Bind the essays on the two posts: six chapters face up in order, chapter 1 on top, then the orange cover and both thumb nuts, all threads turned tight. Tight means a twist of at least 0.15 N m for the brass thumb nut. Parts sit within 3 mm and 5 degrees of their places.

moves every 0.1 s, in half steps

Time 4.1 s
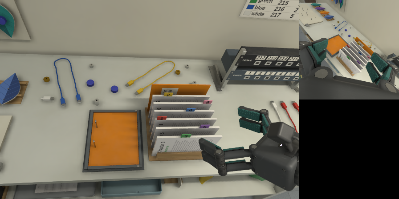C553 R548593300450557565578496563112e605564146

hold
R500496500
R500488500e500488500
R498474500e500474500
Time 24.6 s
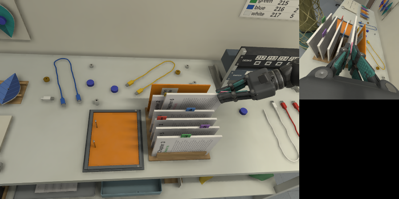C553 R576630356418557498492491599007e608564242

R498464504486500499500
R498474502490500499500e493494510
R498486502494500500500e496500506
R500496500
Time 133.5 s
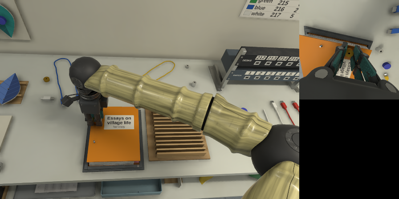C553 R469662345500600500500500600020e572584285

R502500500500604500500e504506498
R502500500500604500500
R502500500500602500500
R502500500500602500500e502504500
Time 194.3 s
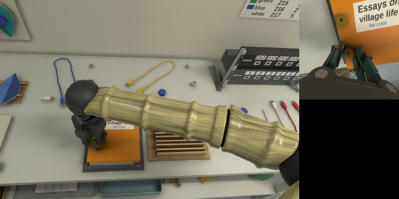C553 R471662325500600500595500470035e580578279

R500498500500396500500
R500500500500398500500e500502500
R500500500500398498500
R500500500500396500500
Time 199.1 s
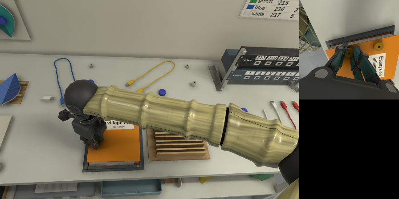C553 R471662325500600500542500591020e579577279

R502500500500606500500e504504498
R502500500500604500500
R502500500500604500500
R502500498500604500500e504504498
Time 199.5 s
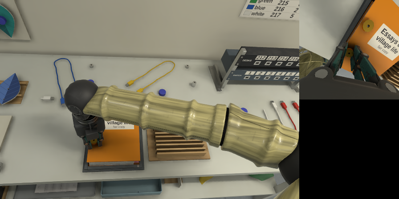C553 R471662325500600500597500526020e579577279

R502498498500604500500
R502498498500604500500e504506498
R502498498500604500500
R502498500500604500500
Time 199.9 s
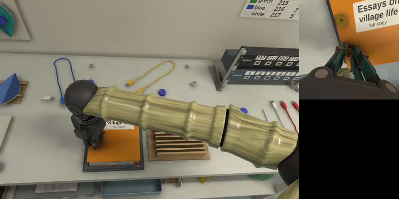C553 R471662325500600500587500451020e580578279

R502498500500604500500e504506498
R502498500500604500500
R502498500500604500500
R502498500500598500500e504504498
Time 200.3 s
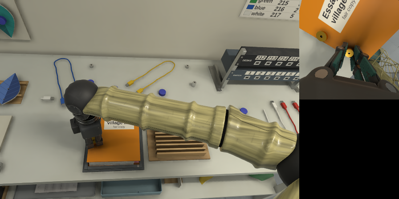C553 R471662325500600500529500404020e580579279

R502498500500582500500
R502498500500558500515
R502498500500528500500
hold
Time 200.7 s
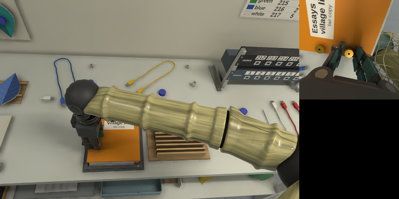C553 R471662325500600500494500400035e580580279

hold
R498500500500500500500
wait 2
R500500498500474500500
R500500498500444500500
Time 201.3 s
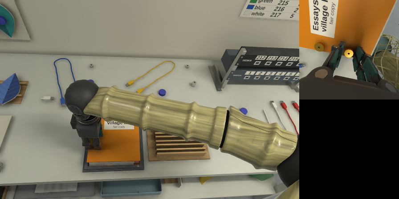C553 R471662324500600500507500400035e580579279

R500500500500420500500e500498500
R498500500500404500500
R500500500500398500500e500500500
R500498500500396500500
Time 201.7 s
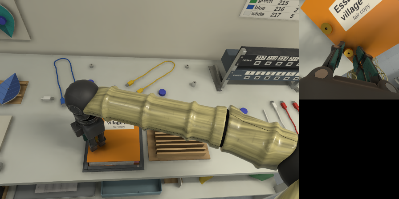C553 R471662325500600500570500429035e580579279

R500500500500396500500
R498500500500396500500e500498500
R498500500500396500500
R500500500500396500500
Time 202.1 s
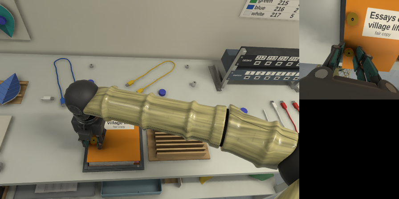C553 R471662325500600500599500489035e580578279

R500498500500396500500e500496500
R500500498500398500500
R500500500500398500500
R500500500500396500500e500500500
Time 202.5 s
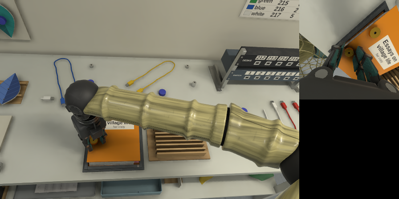C553 R471662325500600500573500568035e579576279

R500500500500396500500
R500500500500396500500
R500500500500398500500e500498500
R500500500500398500500
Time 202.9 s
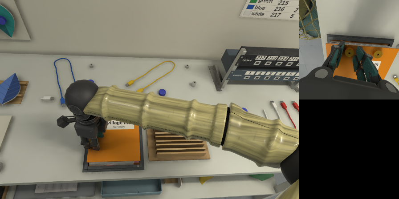C553 R471662325500600500514500599035e579576279

R500500500500396500500e500502500
R500498500500396500500
R500498500500396500500
R500500500502396500500e498496500
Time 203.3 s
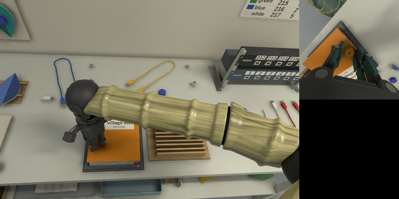C553 R471662325500600500433500574035e579575279

R498500500502396500500
R500500500500398500500e500502500
R500498500500398498500
R500500500500396498500
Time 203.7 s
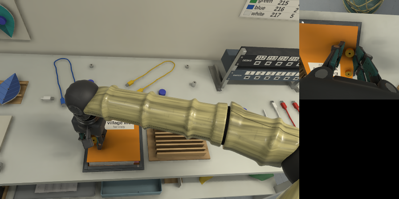C553 R471662325500600500400500507035e579575279

R498500500500396500500e500500500
R498500500500398500500
R500500500500398500500e500502500
R500498500500408500500
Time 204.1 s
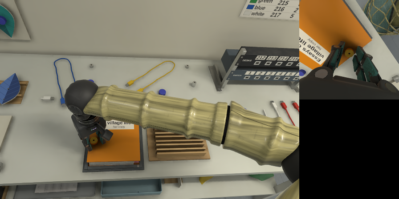C553 R471662325500600500423500436035e579574279

R500500500500424500500
R500500500500452500500
R500500500500480500500
hold
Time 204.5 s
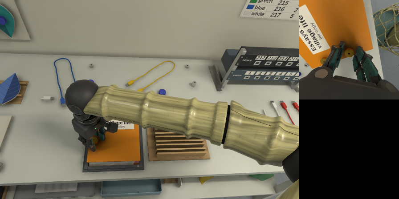C553 R471662325500600500445500416035e579574279

R500500500500500500465
hold
hold
hold
hold
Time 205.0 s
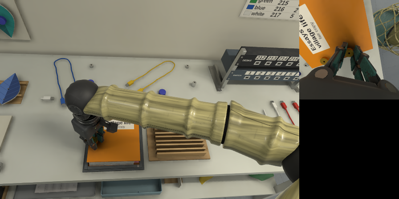C553 R471662325500600500445500416021e579574279

R502500500500520498500e502508500
R502500500500546498500
R502500500500574500500
R502500500500594500500
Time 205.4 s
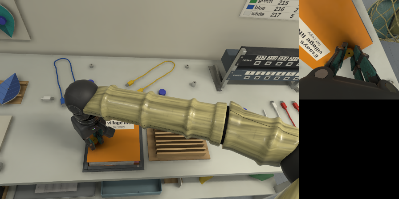C553 R471662325500600500422500437021e579575279

R502500500500602500500
R502500500500604500500e500506500
R502500500500606500500
R502500500500604500500
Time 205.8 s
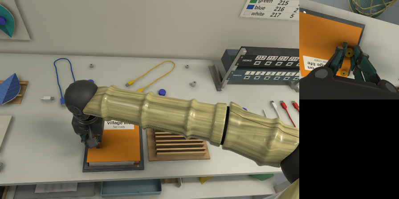C553 R471662325500600500400500508021e579575279

R502500500500604500500
R502500500500604500500e504508498
R502500500500604500500
R502500500500606500500
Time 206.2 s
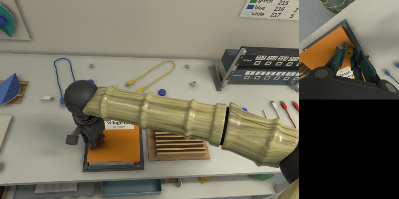C553 R471662325500600500434500575021e579576279

R502500500500604500500
R502500500500604500500e504504498
R502500500500606502500
R502500500500604502500
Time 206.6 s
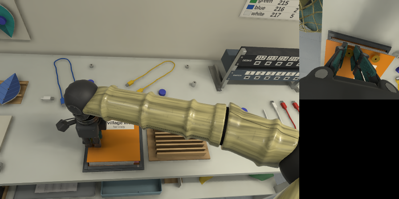C553 R471662325500600500506500600021e579576279

R502500500500604500500e504504498
R502500500500606498500
R502500500500604500500
R502500500500604500500e500504500
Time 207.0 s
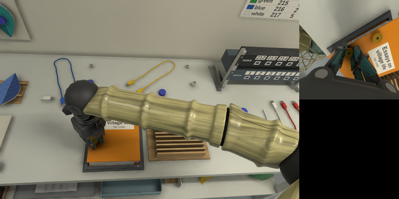C553 R471662325500600500574500567021e579577279

R502500500500604500500
R502500500498604500500
R502500500498604500500e500506500
R502500500500604500500
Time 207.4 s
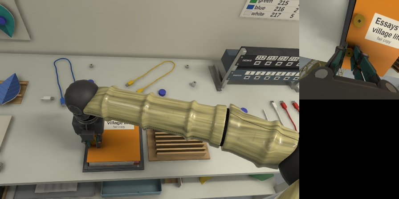C553 R471662325500600500600500497021e580578279

R502500500500604500500
R502500500500606500500e504506498
R502500500500604500500
R502500500500604500500
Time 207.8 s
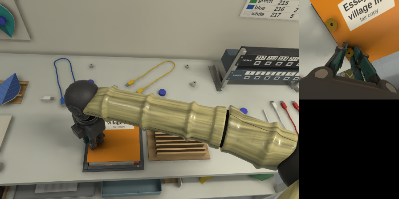C553 R471662325500600500569500428021e580579279

R502500500500604500500e504506498
R502498500500596500500
R502498500500582500500
R502498500500558500514
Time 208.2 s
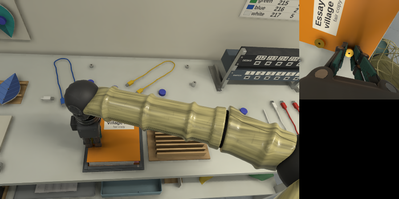C553 R471662325500600500507500400021e580580279

R502498500500528500500
R500500500500508500500
hold
R498500500
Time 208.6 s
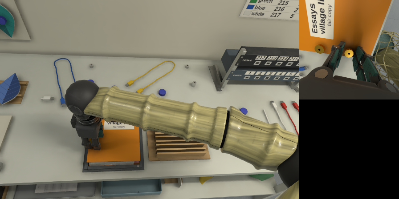C553 R471662325500600500494500400035e580579279

hold
hold
hold
R500500500500474500500e504506498
R500500498500444500500
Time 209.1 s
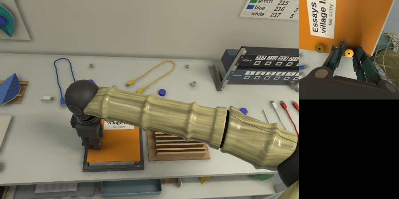C553 R471662325500600500501500400035e580580278

R500500498500420500500
R500498500500404500500e500496500
R498500500500398500500
R500500500500396500500
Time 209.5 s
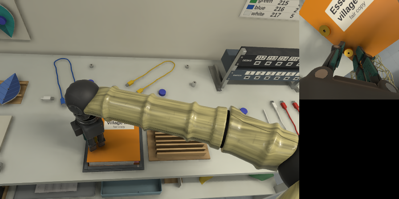C553 R471662325500600500555500417035e580579279

R500500500500396500500e500496500
R500498500500398500500
R500500500500396500500e500498500
R500500500500396500500
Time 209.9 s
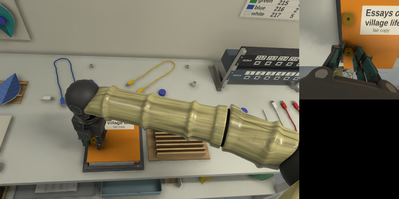C553 R471662325500600500598500479035e580578279

R498500500500398500500e496498502
R500500500502396500500
R500500500502396500500e498498500
R500500500500398500500
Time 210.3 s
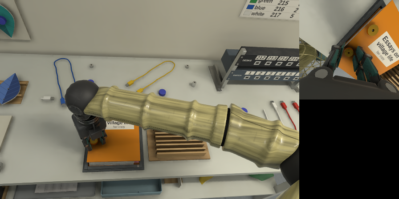C553 R471662325500600500579500561035e580577279

R500500500500396498500e496496502
R500498500500396498500
R500500500500396500500e500500500
R500500500500396500500
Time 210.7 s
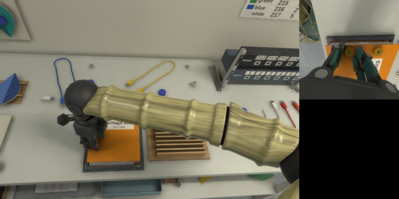C553 R471662325500600500514500599035e579576279

R500500500500396500500
R498500500500398500500e500500500
R498500500500398500500
R500500500500396500500e500500500
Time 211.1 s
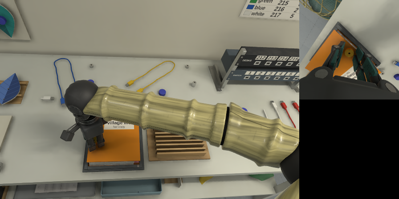C553 R471662325500600500441500581035e579576279

R500498500500396500500
R500500500500396500500e500502500
R500500500500398500500
R500500500500396500500
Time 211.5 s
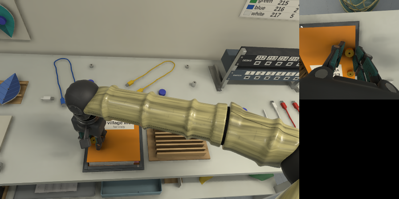C553 R471662325500600500401500516035e579575279

R500498500500398498500e496498502
R500498500500396498500
R500500500500398500500
R500500500500408500500
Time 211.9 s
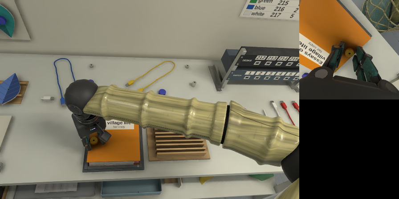C553 R471662325500600500413500451035e579574279

R498500498500424500500e502504500
R498500500500452500500
R500500500500480500500
hold
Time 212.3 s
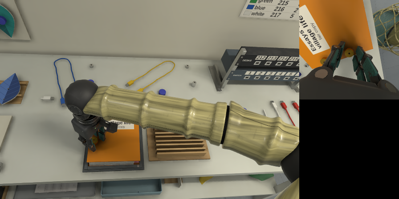C553 R471662325500600500445500416035e579575279

R500500500500500500465
R500500500
hold
hold
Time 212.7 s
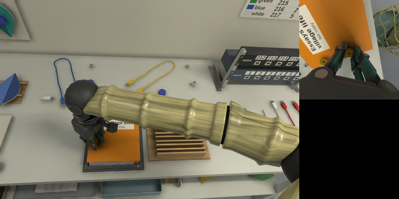C553 R471662325500600500445500416022e579575279

R500500500500502500500
R500500500500520500500
R500500500500546500500
R500500500500572500500
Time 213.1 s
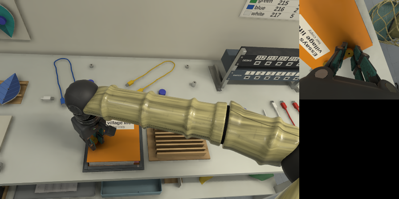C553 R471662324500600499432500427022e579575279

R500500500500592500500e504504498
R500500500500602500500
R500500502500604500500
R500500502500604500500e500504500
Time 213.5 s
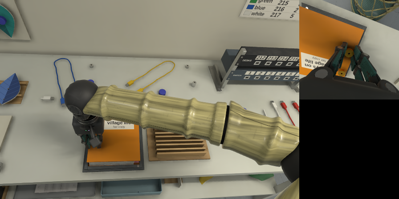C553 R471662324500600499400500499022e579575279

R502500502500604500500
R502500502500604500500
R502500502500604500500e500504500
R502500502502604500500
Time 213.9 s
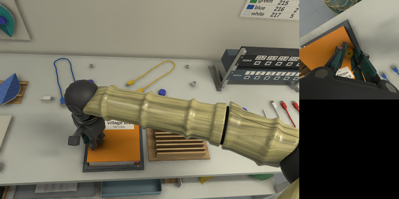C553 R471662324500600499428500569022e579575279

R502500502500604500500e504502498
R504500500500604500500
R504500500500604500500e502502498
R504500500500604498500e500504500
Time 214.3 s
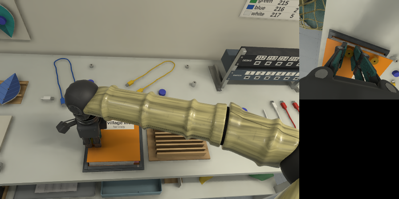C553 R471662325499600500497500600022e579576279

R504500500500604498500
R504500500500604498500e502504500
R504500500500604500500
R504500498500604500500
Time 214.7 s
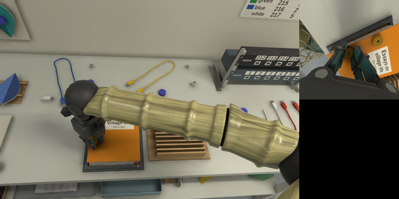C553 R471662325499600500560500580022e580577279

R504498498498604500500e498502500
R504498498498604498500
R504498498498604500500e498504500
R502498498500604500500
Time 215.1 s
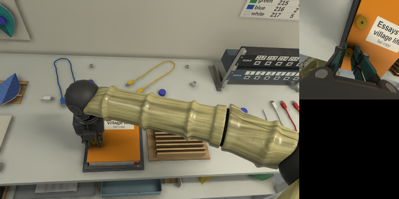C553 R471662325500600500600500505022e580578279

R502498498500604500500e504506498
R502498498498604500500
R502498498498594500500
R502500500500578500500e500504500
